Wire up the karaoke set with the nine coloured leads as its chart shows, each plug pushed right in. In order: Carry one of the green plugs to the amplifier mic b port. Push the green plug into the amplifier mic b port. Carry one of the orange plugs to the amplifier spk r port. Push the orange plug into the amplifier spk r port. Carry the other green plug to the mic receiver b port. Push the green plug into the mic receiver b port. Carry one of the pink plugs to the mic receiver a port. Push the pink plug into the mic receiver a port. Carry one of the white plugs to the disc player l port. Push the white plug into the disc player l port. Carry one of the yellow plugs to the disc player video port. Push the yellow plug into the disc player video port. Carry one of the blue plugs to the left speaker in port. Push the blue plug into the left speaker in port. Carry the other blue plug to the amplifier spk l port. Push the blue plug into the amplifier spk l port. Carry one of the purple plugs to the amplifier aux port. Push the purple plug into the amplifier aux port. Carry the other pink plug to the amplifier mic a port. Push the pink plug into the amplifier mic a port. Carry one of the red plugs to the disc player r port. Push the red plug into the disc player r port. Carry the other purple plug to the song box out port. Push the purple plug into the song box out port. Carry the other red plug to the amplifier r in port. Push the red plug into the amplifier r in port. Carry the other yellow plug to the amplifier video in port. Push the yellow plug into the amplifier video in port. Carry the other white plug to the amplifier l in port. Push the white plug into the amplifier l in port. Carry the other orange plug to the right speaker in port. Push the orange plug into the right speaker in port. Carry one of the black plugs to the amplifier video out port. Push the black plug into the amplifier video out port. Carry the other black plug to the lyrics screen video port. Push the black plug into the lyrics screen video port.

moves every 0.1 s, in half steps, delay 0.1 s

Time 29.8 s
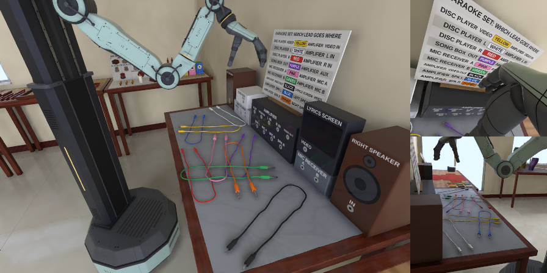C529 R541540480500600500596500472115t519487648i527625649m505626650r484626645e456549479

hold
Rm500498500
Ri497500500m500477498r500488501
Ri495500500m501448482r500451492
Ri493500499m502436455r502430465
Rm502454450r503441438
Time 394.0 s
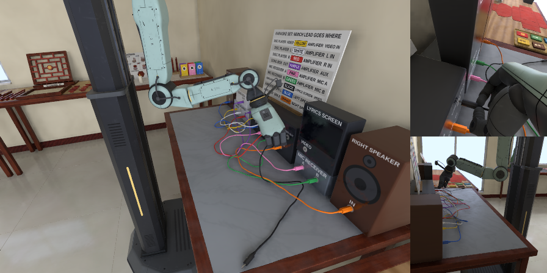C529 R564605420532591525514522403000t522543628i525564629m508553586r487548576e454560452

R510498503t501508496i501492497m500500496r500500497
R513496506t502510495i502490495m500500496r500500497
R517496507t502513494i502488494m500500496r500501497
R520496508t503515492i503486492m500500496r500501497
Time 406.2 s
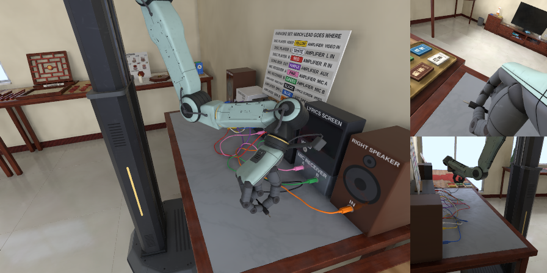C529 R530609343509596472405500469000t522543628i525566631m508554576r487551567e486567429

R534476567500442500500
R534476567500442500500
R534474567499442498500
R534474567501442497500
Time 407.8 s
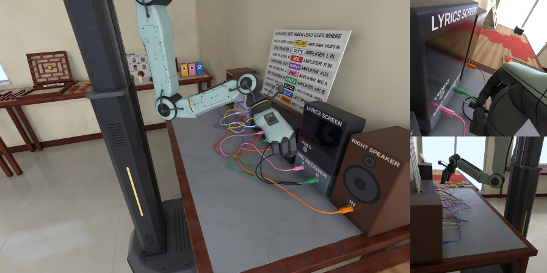C529 R562601393528596506520500402000t522543628i525566631m508554576r487551567e459573451

Rt503509496i501491495m500501498
Rm500500499
Ri497491494r500500501
Rt503509496i502492495m500500501
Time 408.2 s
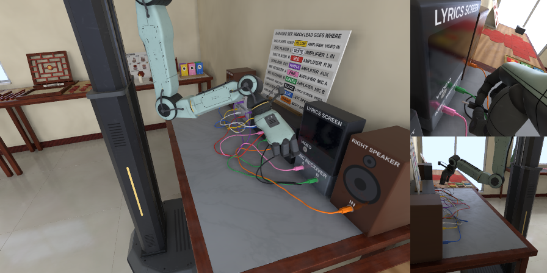C529 R562602394529596507521501402000t522543629i525566631m508555574r487552566e459573451

Rm500500501
R503500501
R511500502500496500500i501491495
R522500503500494500500
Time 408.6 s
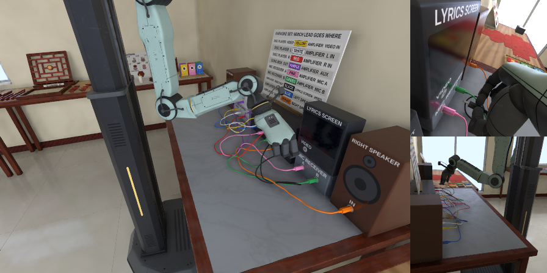C529 R562602394529596507521501402000t524543629i526566631m508554575r487552567e459573451

R527502503500494500500
R527502505500494500500
R525500506499494498500
R523500505
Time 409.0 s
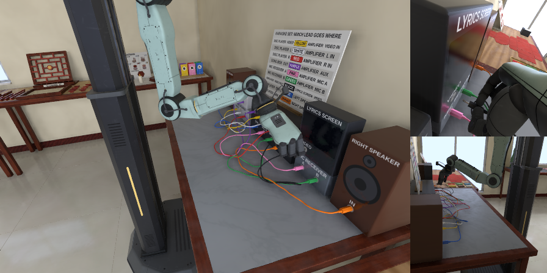C529 R568602395528596508525501403000t524543629i525566631m508554575r487552567e463573449

R518500504500500500500
R511500502
R507500502
R507500502
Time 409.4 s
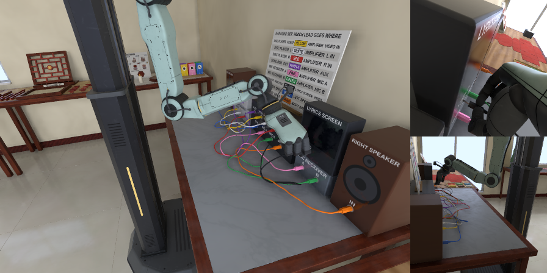C529 R572602395528596508526500404000t524543629i525566631m508554575r487552567e466573448

R507498502
R509498501
R511500502t503512494i502489493
R510500503t503514493i502487492
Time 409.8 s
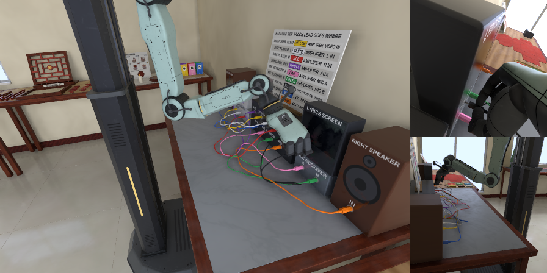C529 R573602396528596508526500404000t523542629i525566631m508554575r487552567e467573448

R507498502t503515492i502486491
Rt503517491i502484489
Rt504519489i503482487
Rt504520489i502481487
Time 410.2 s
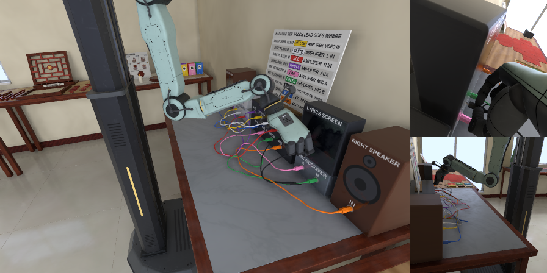C529 R574602396528596508526500403000t523543629i527566631m508554575r487552567e468573448

R500500500
hold
hold
hold
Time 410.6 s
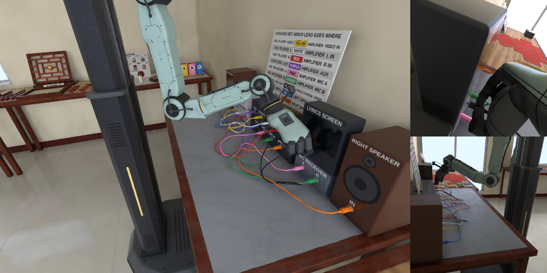C529 R574602396529595508527500404000t523543629i525566631m508554575r487552567e467573448

R500500500
hold
hold
hold
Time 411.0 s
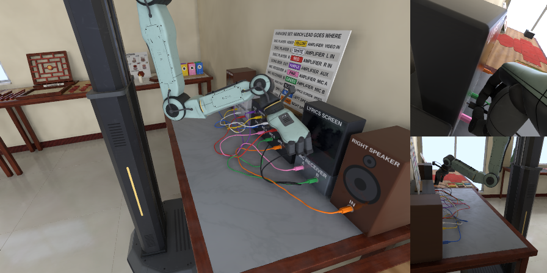C529 R574602396529595508527500404000t523543629i525566631m508554575r487552567e467573448

Rt504518490i504484489
Rt502509496i502492496
Rt500499500i501500500
Ri500501500
Rt500499500
Rt500499500i499501500
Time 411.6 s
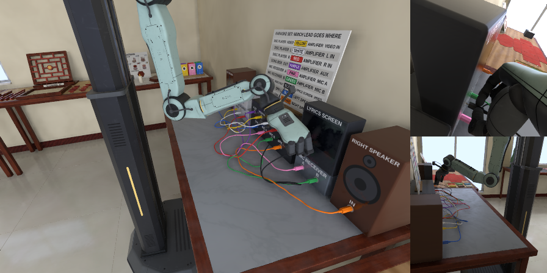C529 R574602396529595508526500404000t523541629i525567631m508554575r487552567e467573448

Rt500498500i500502500
Rt500494500i499507499m500499502r500499502
Ri499509499m500499507r500497507
Rt500497500i499506500r500497508
Rt499500500m500500507r500498508
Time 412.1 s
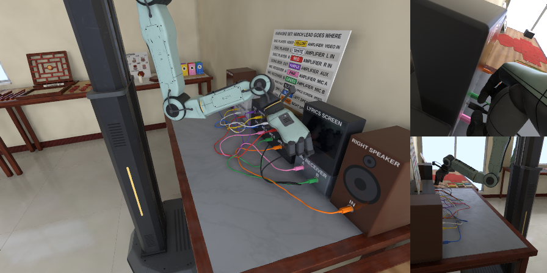C529 R574602396529596508526500404009t523536629i524575630m508553580r487550572e467573448

Rt500502500m500500507r500499506
Rt500502500m500499506
R496502499501504497500m500500503
R489504498500512494500m500500502r500500501
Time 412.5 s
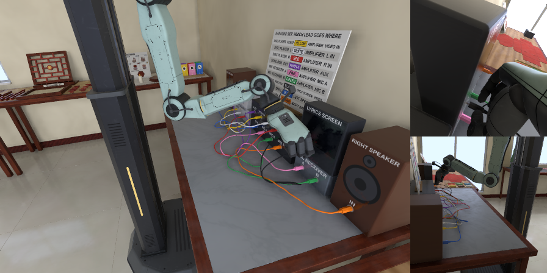C529 R574602396529595508526500403008t523537629i524576631m508552588r487548579e467573448

R484506497501516491500
R482506498501514491500
R487504498501510496500
hold
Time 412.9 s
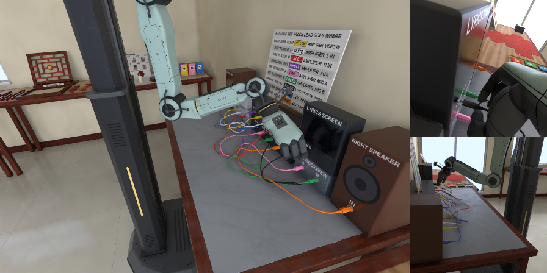C529 R570603395535593505516500401007t523538629i524576631m508553589r487548580e463573449

hold
hold
hold
Rt499501500i500497500
Rt500503500i501495500
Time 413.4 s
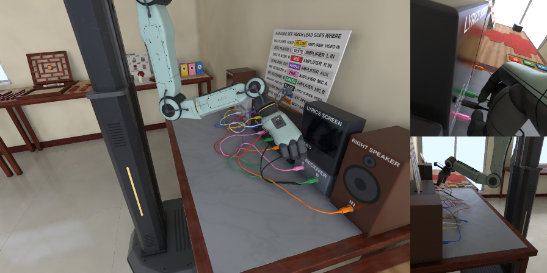C529 R570604395535593505515500401007t523538629i524576631m508553589r487548580e463573449

Ri501494500
Rt500504500i501494500
Ri501494500
Rt500503500i501494500
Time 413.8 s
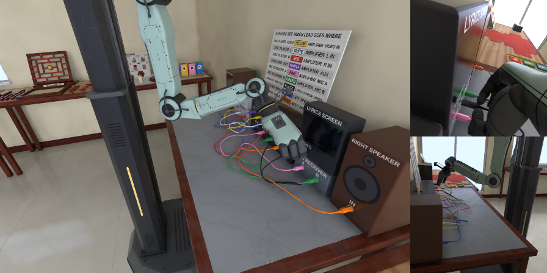C529 R570604395535594505515500401001t522541629i525570631m508553589r487548580e463573449

Rt500499499i500497499
Rt501505496i501495496m500500498r500500498
Rt501510494i501492494m500500496r500500496
Rt502511494i502491494
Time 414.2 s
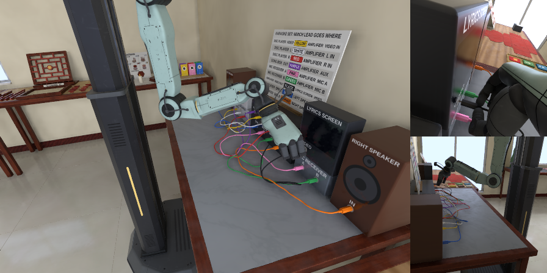C529 R570604395535593505515500401000t522541629i525566631m508553589r487548580e463573449

Ri502490495m500500496r500500496
R505498502t501508497i501493497m500500496r500500497
R510496505t501509496i501491496m500500496r500500497
R515496507t501512495i501489494m500500496r500501497
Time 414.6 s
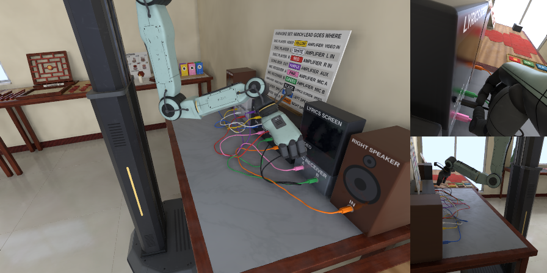C529 R570604395535594505515500401000t523544627i526564629m508553584r487548575e463573449

R517498507t503514494i503487493m500500496r500501497
R520496508t503515492i503485491r500501497
R522496509t504517491i504483490m500500497r500501497
R522494509t504518490i504482489m500501497
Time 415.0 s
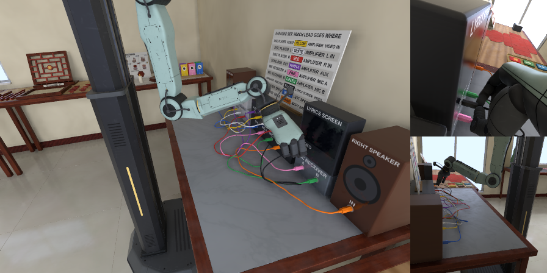C529 R571603396535594505514500401000t521545628i525564630m508553579r487549571e464573449

R525494510r500501498
R525494510t504518490i504481489r500502499
R520496510
R512500504
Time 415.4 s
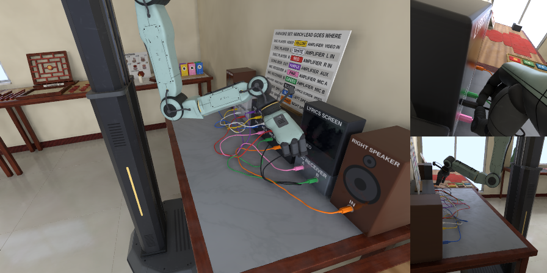C529 R572603396535594505513500401000t520545628i525565630m508554576r487551568e465573449

R505502502
R505502502
R507500502
hold
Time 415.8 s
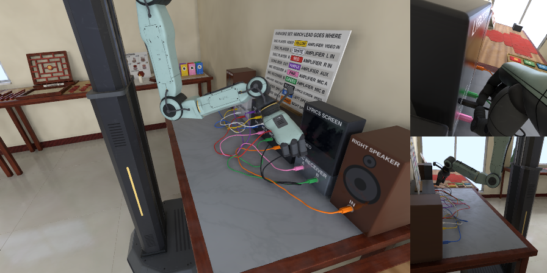C529 R572603396535593505514500401000t521546628i525564630m508554576r487552568e464573449

hold
R503500501500500500500t504519489
hold
hold
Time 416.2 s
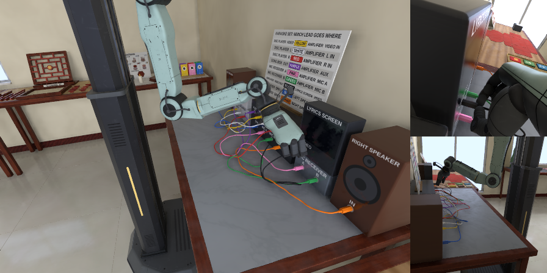C529 R572603396535593505514500401000t521545628i525564630m508554576r487552568e464573449

hold
R500500500500500500500
hold
hold
hold
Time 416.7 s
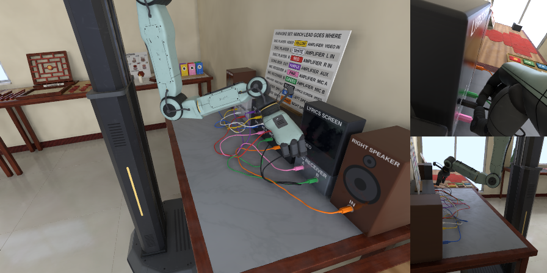C529 R572603396535593505514500401000t521545628i525564630m508554576r487552568e464573449

hold
Rt503514493i503487492m500500502r500499502
Rt502500499i500503498m500499506r500497507
Rt501487500i498516500m500499511r500498508
Rt501486499i498519500m500499507r500499507
Rt501485501i498517501r500499506
Rt500493501i499507501m500500505
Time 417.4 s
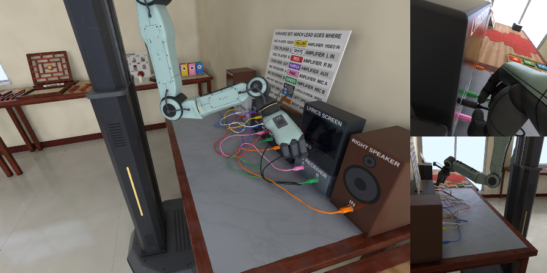C529 R572603396535593505514500401010t522535628i524577630m508552585r487550576e464573449

Rt500498501i500501501
hold
R489492498i500499500
R475482494
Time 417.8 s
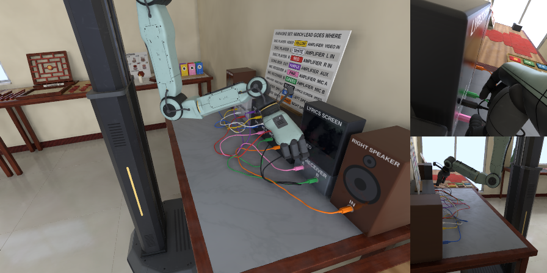C529 R572603396535593505514500401020t522529629i523584631m508552590r487548579e464573449

R454474491500502500500
R437466488500506500500
R426458490502514499500
R422452496504524499500
